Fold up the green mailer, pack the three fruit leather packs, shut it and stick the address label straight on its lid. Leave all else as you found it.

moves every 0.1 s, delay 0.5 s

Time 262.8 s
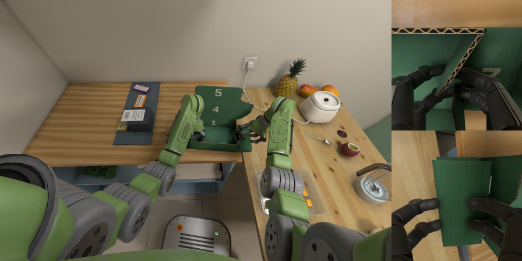C555 R564669358464593503407463508037t518469631i518522628m482523629r482469630e564617284 L498674364502600504401502511000t518492633i518476639m482492636r482507636e468627292 E508556

R474497504499499497500i500509503m500506502r500493505
R478501504499500496500m500506501r500492505
R488504503r500491506
Rr500490506
Rr500490506
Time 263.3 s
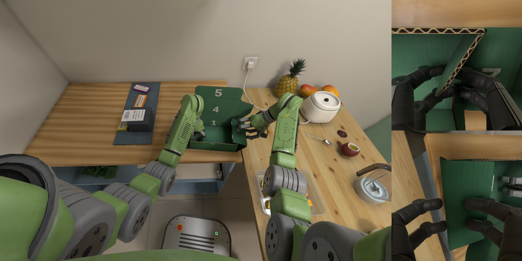C555 R556659359448585505415448508030t518473630i518519628m482522629r482478627e565616284 L498674364503600504401502511000t518491633i518476639m482492636r482507636e468627292 E508556

hold
R500507502501501499500t500507500i500495500m500495500r500501504
R502507503506506497500t500512500i500489500m500489500r500508503
R503508505510509495500t500506500i500492500m500491500r500505503
R502508506511510493500t500501498i500497498m500497498r500500501
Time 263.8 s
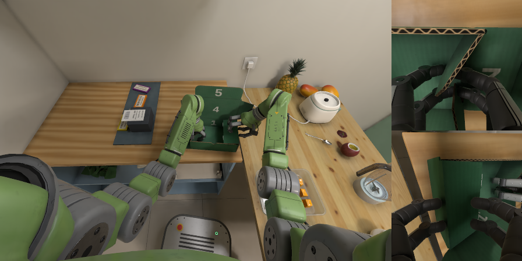C555 R548657360452588505413452508039t518472631i518528631m482528630r482476628e560616284 L498674364503600504401502511000t518491633i518476639m482492636r482507636e468627292 E508556

R500506506512510492500t500499498r500498498
R501505506512510491500t500504498i500498498m500498498r500503497
R503504505513510490500i500497500r500504499
R505505505513510489500i500497501
R504506505513509488500t500503500m500499500r500501500 L498515500
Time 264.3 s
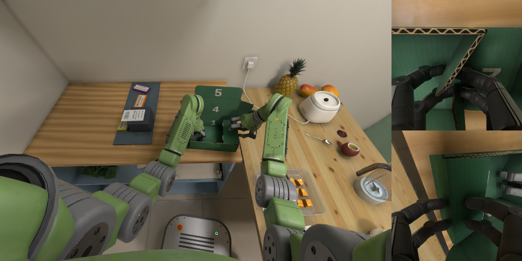C555 R549658361459589518411456511025t518478631i518520631m482520630r482481631e559620278 L498674364502600504401502511000t518492633i518476639m482492636r482507636e468627292 E508556

R503506505514509488500i500497500 L498513500
R503504505514508489500 L498510500
R503503504514508489500t500503499i500495499m500498500r500502500 L499507500
R502502504514507488500 L499505500
R501500503515507489500t500503500m500497500r500503500 L499503500
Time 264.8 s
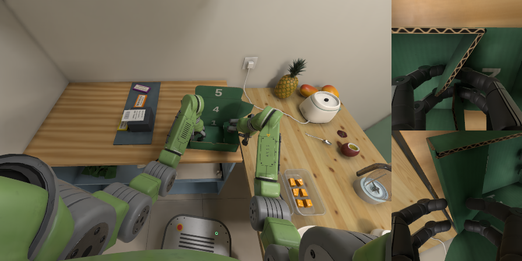C555 R551659363480587544407469519024t518480629i518520629m482518628r482484629e554628265 L498674364503600504401502511000t518491633i518476640m482492636r482507636e468627292 E508556

R501499502513505491500i500496500 L499502500
R501499500507503495500t500503500i500496500m500497500r500503500 L499502499
Rt500504499i500495499m500496499r500504499
Rt500505498i500493498m500495498r500505498
Rt500506498i500492497m500495498r500505498
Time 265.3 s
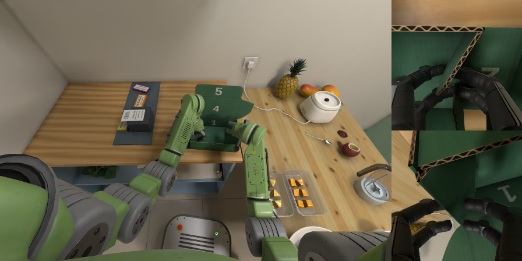C555 R552660364505575566405483526018t518483629i518517628m482516628r482485628e550633250 L498673363502600504401501510000t517491634i518476641m482493636r482507636e468627291 E508556

Rt500503500i500496500m500500501r500500501
Rt500501500i500499500m500503502r500497502
R499499498t500501500
hold
hold
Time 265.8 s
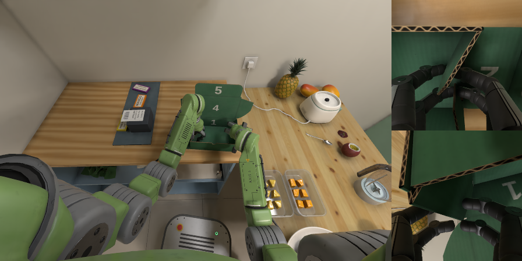C556 R552659364511569572405486528014t518485629i518515629m482511627r482490627e549635244 L497673363501600504401500510000t517492635i518477641m482493636r482507636e468627290 E508556

Ri500499500m500501501r500499501
Rt500501499m500502501r500498501
Rt500501500i500500501
R499500499500497498500t500503499i500498499m500499500r500501500
R499500500500493495500i500497498m500498499r500502499
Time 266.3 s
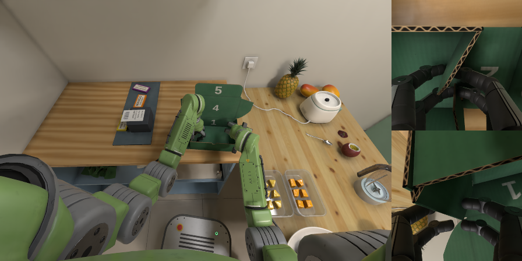C556 R552659364511569572405486528014t518485630i518515630m482514629r482488629e549635244 L497673362501600504400500510000t517491635i518477641m482493636r482507636e468627290 E508556

R499501501500490493500t500504498i500495498m500496499r500504499
R499501502500489492500t500504498
R499501501500491493500
R500501501501494495500i500494498m500498499r500502499
R500501501501496497500t500504499i500493497m500498499r500502499
R500502500t500504498i500492496m500497498r500503498
R500505500t500505498i500491496m500497498r500503498
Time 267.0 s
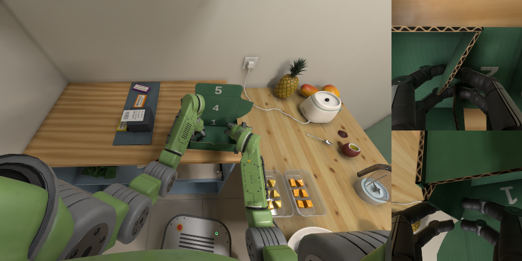C556 R552659364509568573402494517013t518486630i518515630m482512629r482489629e549635243 L497673363501600504400500510000t517491635i518477641m482493636r482507636e468627290 E508556

R500509500i500490495m500496498r500504498
R500514500t500505498i500489496
R501519499i500490496
R501523499i500490497
R501529499
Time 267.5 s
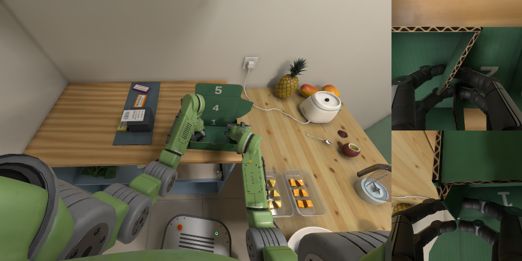C556 R551659365506567574400500509012t518487629i518515629m482509627r482492627e549635243 L498673363501600504400500510000t517491635i518477641m482493636r482507636e468627290 E508556

R500530498
R500529496
Ri500494498r500498505
Rt500506499i500494499m500494498r500499507
hold
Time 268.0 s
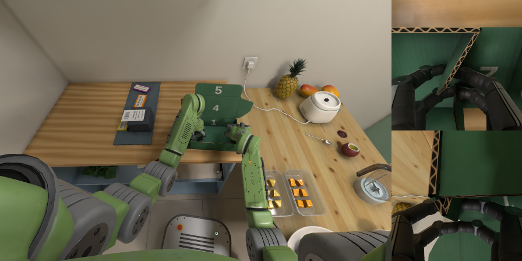C555 R552661366507565576400500509010t518488628i518514627m482508626r482495624e550635244 L498673363501600505400500510000t517491635i518476641m482493636r482507636e469627292 E508556

R499526494
R499528495
R499530495
hold
R499530494496501501500
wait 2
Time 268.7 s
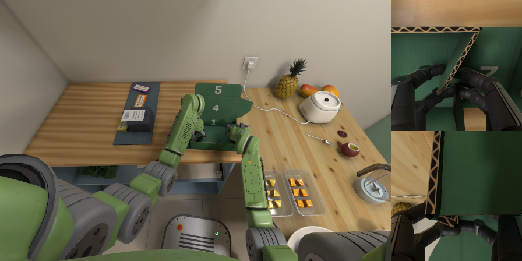C555 R552662367507565576400500509005t518489628i518510628m482510629r482498620e550635244 L498673363501600505400500510000t518491635i518476641m482493636r482507636e469627292 E508556

hold
R498527494
R498520494
R498516494
R498516495
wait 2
R498510495t500509495i500488493m500488492r500503503 L501502500
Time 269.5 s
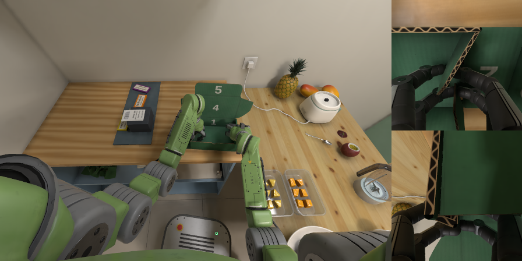C555 R552662367507565576400500509005t518489629i518510628m482510629r482498620e550635244 L498673363501600505400500510000t518491635i518476641m482493636r482507636e469627292 E508556

R498503495t500513492i500483488m500482487r500508500 L503500500499499500500
R499499496i500482487r500509499
R499495497t500515490i500480486m500480486r500511498 L502500500500499500500
R498494498
R498496499t500515490
Rr500510499
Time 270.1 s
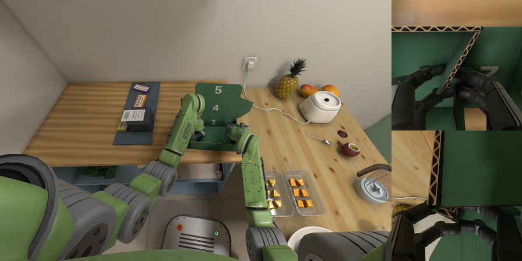C555 R552662366507567574400500509004t518489630i518509629m482510629r482498621e550635244 L498673363501600504400500510000t518491635i518476641m482493636r482507636e468627291 E508556

Rr500504503
hold
hold
Rt500514492i500485490m500486489r500495508
R499500499t500512493i500488492m500489491r500493509
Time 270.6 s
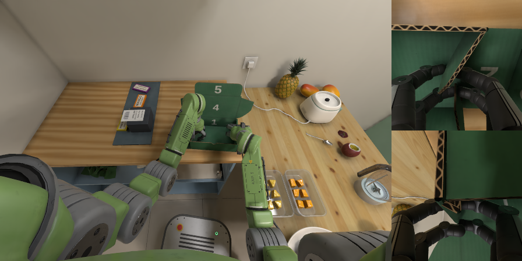C556 R552660365507567574400500509004t518489630i518508630m482508630r482506617e549635243 L498672362501600504400500509000t518492635i518477642m482493636r482507636e469627291 E508556

R499503499t500510494i500491494m500491493r500491510
R499506500t501509495i500493495m500493494r500490510
R499508500t501508496i500494496m500494495r500490511
R498511499i500495497m500495495r500489511 L501500499
R498516498t500507496m500496495
R498520498t500507497i500496498m500496496
R498525498t500506498
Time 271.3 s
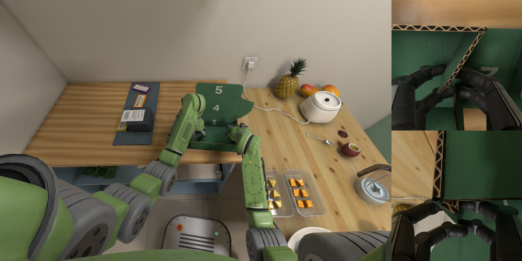C556 R552661365507567574400501509004t518488631i518508630m482508631r482507617e549635243 L498673362501600504400500509000t518492635i518477642m482493636r482507636e469627290 E508556

R498528498m500496496r500489511
R499530497
R499530497m500497497
hold
hold
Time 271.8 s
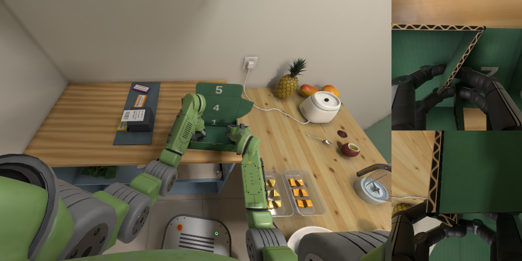C555 R552662366507566575400501509004t519488630i518508629m482508631r482506617e550635244 L498673363501600504400500509000t518492635i518477642m482493636r482508636e469627292 E508556

hold
R499528497
R499520497
R499512497
R499511497
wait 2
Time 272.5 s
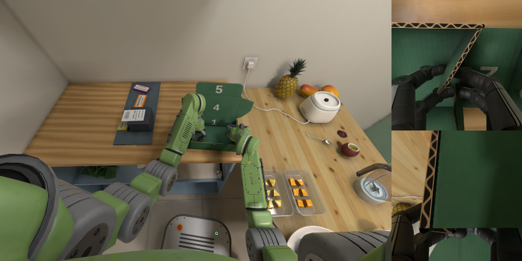C555 R552663367507565576400501509005t519487630i518508628m482509630r482506616e550636244 L499672364501600504400500509000t518492635i518477642m482493636r482508636e469627292 E508556

R499509498 L501500500506499500500t500492493i500511497m500506497r500494497
R499508498 L500497499510499500500t501500500i500501500m500501500r500499500
R499506498 L497486500505499500500t500501500i500500502m500499500r500501500
R499504498 L494473502497500500500t500502500i500499503m500498499r500501499
L493461503493500500500t500502500i500499504m500498499r500502499
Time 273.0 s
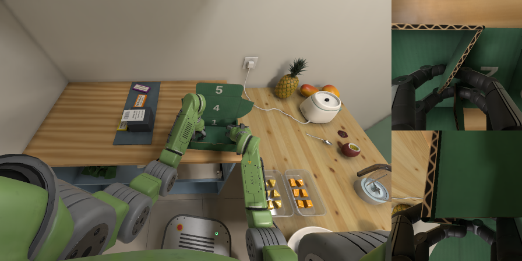C555 R552663366507566574400501509005t519487631i518508629m482509630r482505617e550635244 L498673363501600504400500509000t518492635i518477642m482493636r482507636e469627291 E508556

R498504498 L490457501493500501500t500503500i500498503m500497499r500503499
L478464501494500501500t500516500i500486503m500490497r500510497
Rt500505497r500492509 L464476502t500519498i500481502m500489496r500510496
L456488503498500500500t501518497i500482500m500492496r500507496
L452498503t501511495i500489499m500497497r500503497
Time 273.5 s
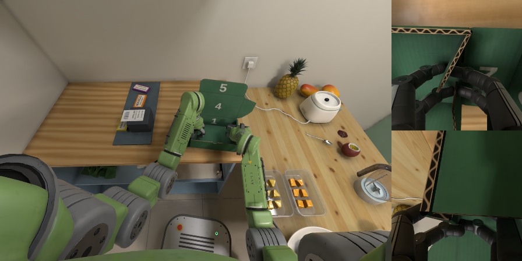C556 R552662365507567574400500509005t519488631i518509629m482509631r482503618e549635243 L496665363501600508400500509003t518494636i518475644m482491636r482509637e468627289 E508556

Rr500493508 L451506503r500500498
L454510503t500503498i500499499m500501499
L464511503i500502500
L475509502i500503498
L487504500i500504497
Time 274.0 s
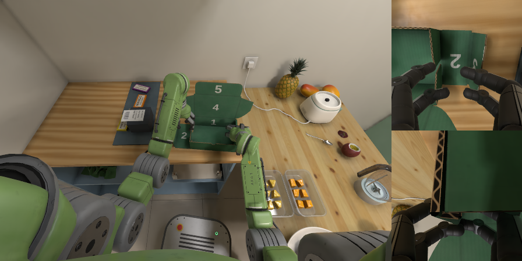C556 R552662365507567574400500509005t519488631i518509630m482510631r482503619e550635243 L480651364501600501400501509041t518514634i518457648m482481632r482519632e464617294 E508556

L496501499i500504496
L500500499i500502497
hold
Li500501498
Li500502497
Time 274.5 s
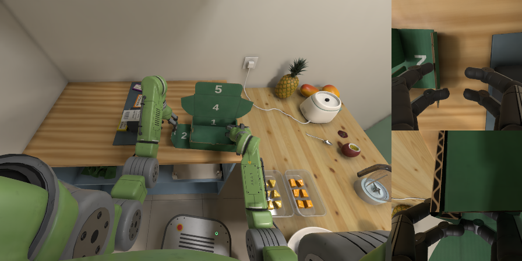C556 R552662365507567574400500509005t519488631i518509630m482510631r482503619e550635243 L461656366501600500400501509046t519518631i518457646m482482631r482518631e456620293 E508556

Rt500504498r500494507 Li500503495
L501499499i500504495
Li500504494
Li500504494
Li500504495
Li500504497
Li500504498
Li500504499
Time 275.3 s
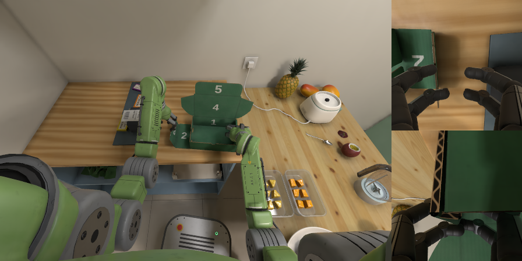C556 R552662365507567574400500509005t519488631i518509630m482510631r482503619e550635243 L460656366500600500400500509039t519518631i518463638m482482631r482518631e455620293 E508556

Li500505500
Li500505500
Li500505500
Li500505500
Li500505500
Li500505500
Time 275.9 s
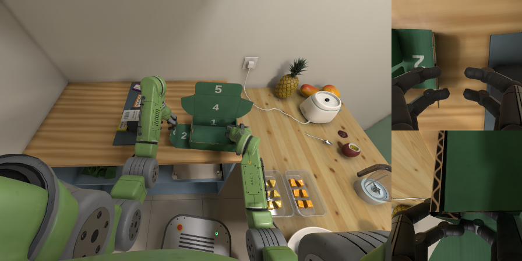C556 R552662365507567574400500509005t519488631i518509630m482510631r482503619e550635243 L461656366500600500400500509031t519518631i518471631m482482631r482518631e455620293 E508556

Li500504500
Re500508501 L500500500t500504500i500499500m500496500r500504500
L494504500500499501500t500510500i500492500m500491500r500509500
L489508501500499503500m500491500r500509500
Re500501500 L490511501500499504500e499500498
